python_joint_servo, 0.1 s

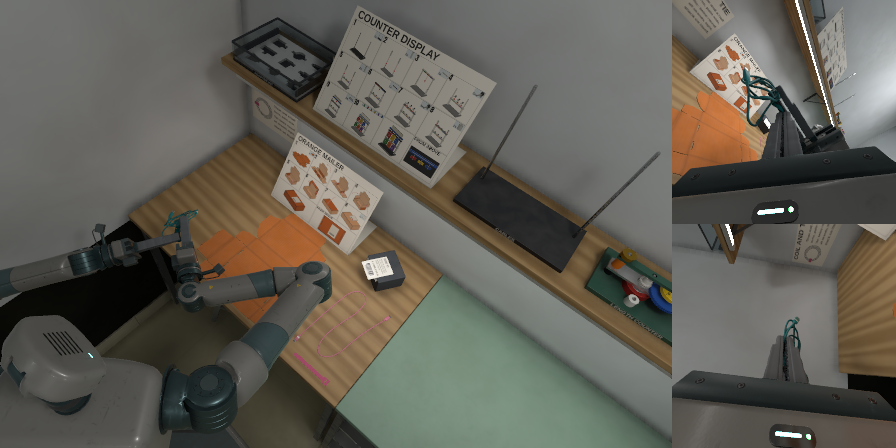R joints 71 35 -100 135 -26 -87 3, 630 -59 1142, 97 25 -1, -1 0 -100, 5. L joints 53 43 -73 118 24 -1 -75, 579 -41 1129, 35 -94 5, -39 -10 91, 2. Torso joints 790. Base. Camera -154 -392 2308, 57 -10 -82, -1 -99 11
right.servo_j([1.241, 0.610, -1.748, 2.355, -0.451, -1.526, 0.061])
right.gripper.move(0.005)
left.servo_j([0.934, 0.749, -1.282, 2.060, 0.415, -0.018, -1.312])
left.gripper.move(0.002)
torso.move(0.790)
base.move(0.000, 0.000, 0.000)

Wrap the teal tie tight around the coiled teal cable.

right.servo_j([1.240, 0.610, -1.748, 2.354, -0.453, -1.527, 0.061])
right.gripper.move(0.000)
left.servo_j([0.937, 0.750, -1.282, 2.068, 0.437, -0.032, -1.290])
left.gripper.move(0.005)
